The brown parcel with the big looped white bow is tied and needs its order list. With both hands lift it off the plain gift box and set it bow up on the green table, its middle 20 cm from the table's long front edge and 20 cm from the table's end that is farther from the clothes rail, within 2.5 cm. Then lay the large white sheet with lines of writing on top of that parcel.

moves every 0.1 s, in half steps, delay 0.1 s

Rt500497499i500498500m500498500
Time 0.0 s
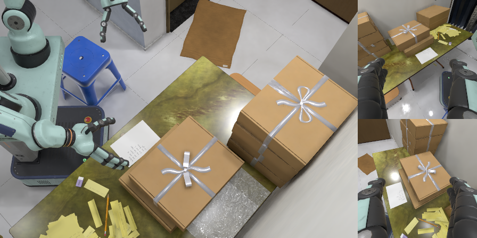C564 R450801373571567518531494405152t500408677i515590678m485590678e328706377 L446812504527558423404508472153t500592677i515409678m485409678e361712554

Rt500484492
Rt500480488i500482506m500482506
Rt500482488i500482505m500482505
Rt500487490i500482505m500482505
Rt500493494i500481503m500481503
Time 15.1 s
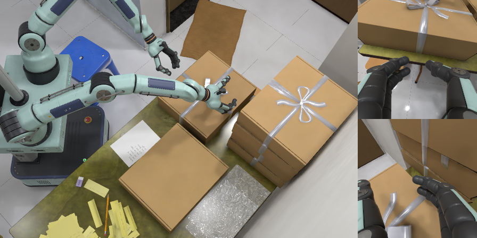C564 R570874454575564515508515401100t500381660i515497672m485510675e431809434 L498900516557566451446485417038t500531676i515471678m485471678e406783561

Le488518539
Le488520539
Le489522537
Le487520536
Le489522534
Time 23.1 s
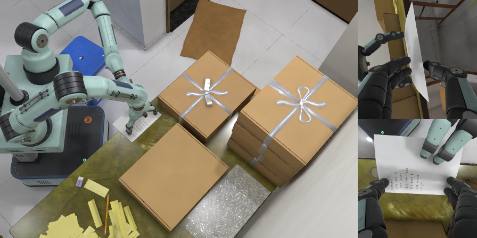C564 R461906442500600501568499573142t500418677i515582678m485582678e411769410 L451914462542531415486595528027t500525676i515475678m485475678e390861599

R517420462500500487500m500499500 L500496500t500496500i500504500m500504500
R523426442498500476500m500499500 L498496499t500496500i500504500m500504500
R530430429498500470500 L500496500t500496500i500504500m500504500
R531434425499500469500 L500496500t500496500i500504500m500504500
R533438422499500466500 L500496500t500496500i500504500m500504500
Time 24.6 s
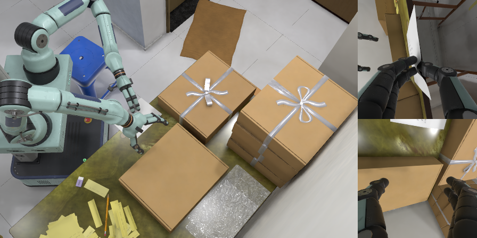C564 R478866406550586500559466573143t500416677i515582678m485581678e378748389 L451912462542531415486595528000t500509677i515491678m485490679e391858599

Lt500497498i500502499m500504498
L500496500t500494497i500505498m500507497
L502476501497500498500t500493497
L503450502492500497500
L505426507491500495500
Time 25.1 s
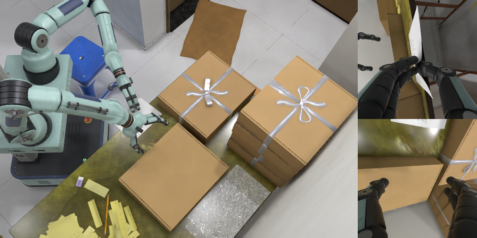C564 R478866406550587500559466573143t500416677i515582678m485581678e378748390 L451908462543529414487596526000t500509678i515493679m485492679e391858599

L505410507489500494500
L505400507487500495500
L505398507485500493500
L508396509485500493500
L514402511485502493500
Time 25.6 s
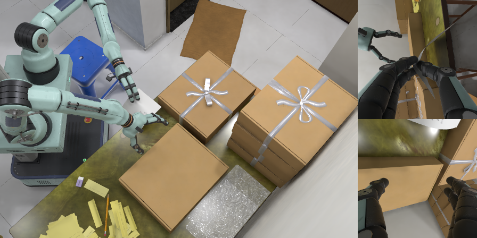C564 R478866406550587500559466573143t500416677i515582678m485581678e378748390 L453884464544518412492598516000t500509678i515493679m485492679e386851603

L539422525489502494500
L565446541492502497500
L582468551494504498500
L588482553
L591488556498504499500
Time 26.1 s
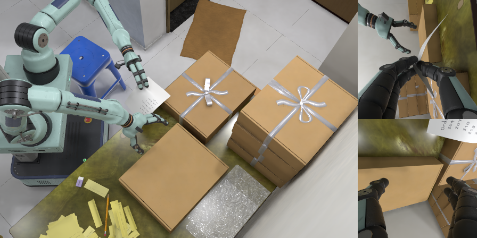C564 R478866406550586500559466573143t500416677i515582678m485581678e378748390 L467868473542511410495599510000t500509678i515493679m485492679e382850605

L591488553e524506486
L591490553500502500500
L593490550500502500500
L595494544
L598498534500498500500
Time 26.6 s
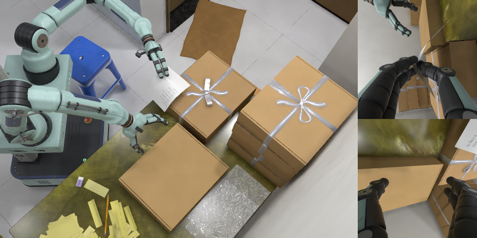C564 R478866406550586500559466573143t500416677i515582678m485581678e378748390 L490865487539511409496599510000t500509678i515493679m485492679e389853601

L601502526500496500500
L602506522500494500500
L602508519
L599510519503494500500
L593518517508494503500
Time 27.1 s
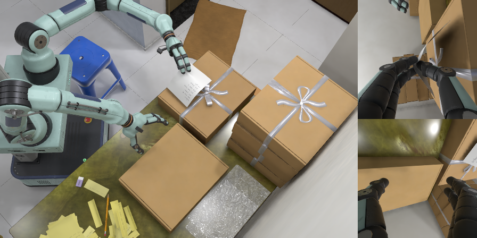C564 R478866406550586500559466573143t500416677i515582678m485581678e378748390 L517867494541511409495599509000t500509678i515493679m485492679e403855590

L580528514515494507500
L548538507524496511500
L519542502530498513500
L503538502529498512500
L499528502523498510500
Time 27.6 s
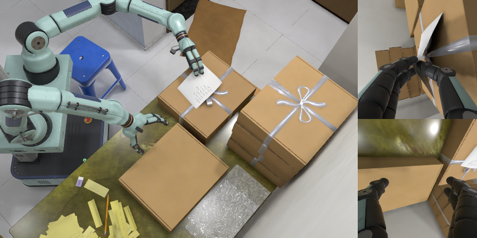C564 R478866406550586500559466573143t500416677i515582678m485581678e378748390 L530876496541529414487596526000t500509678i515493679m485492679e416847578

L499516502
hold
L500500500502500501500
hold
hold
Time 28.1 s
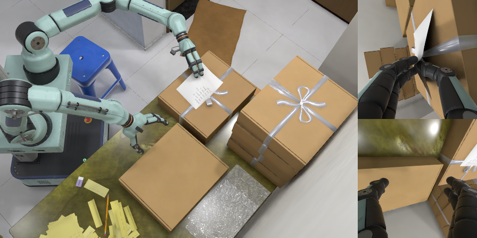C564 R478866406550587500559466573143t500416677i515582678m485581678e378748390 L530879496541537417483593534000t500509678i515493679m485492679e417841577

hold
Lt500494498m500505498
L499500502t500503499i500496499m500497499
L498500503t500516500i500483500m500484500
L494500511t500524499i500477499m500482498
L485498529t500522499i500479500m500480499
L474494553t500513499m500486499
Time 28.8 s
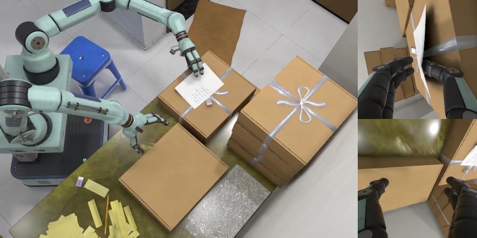C564 R478866406550587500559466573143t500416677i515582678m485581678e378748390 L529879498541538417483593534025t500525677i515477678m485478678e416841577

L465490577t500508499i500494500
L459478588t500502500
L457466588
L458458586
L460454580
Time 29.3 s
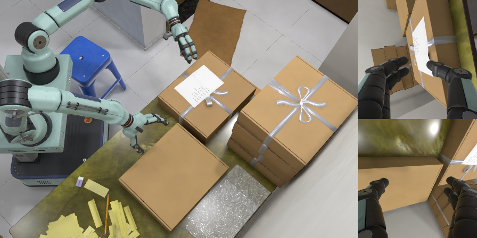C564 R478866406550587500559466573143t500416677i515582678m485581678e378748390 L520873518541538417483593534044t500534676i515468678m485467678e405837589

L464456576
L470462561
L477472546
L487484523
hold
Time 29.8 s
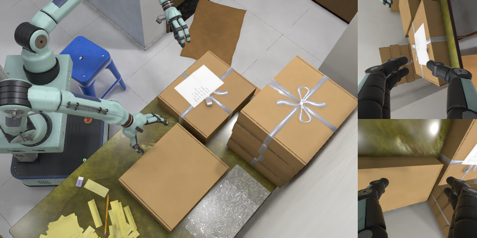C564 R478866406550587500559466573143t500416677i515582678m485581678e378748390 L512864534541538417483593534044t500534676i515468678m485467678e395830597

hold
hold
hold
hold
hold
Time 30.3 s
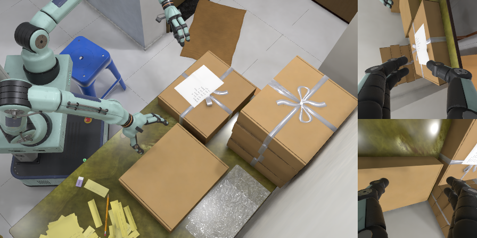C564 R478866406550587500559466573143t500416677i515582678m485581678e378748390 L511864534541538417483593534044t500534676i515468678m485467678e395830598

hold
hold
hold
hold
hold
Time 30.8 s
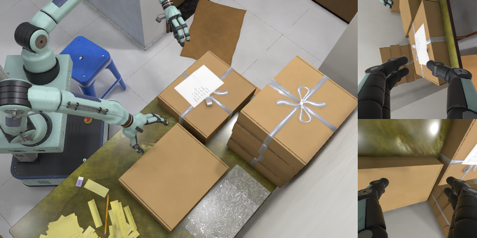C564 R478866406550587500559466573143t500416677i515582678m485581678e378748390 L511864534541538417483593534044t500534676i515468678m485467678e395830598

done
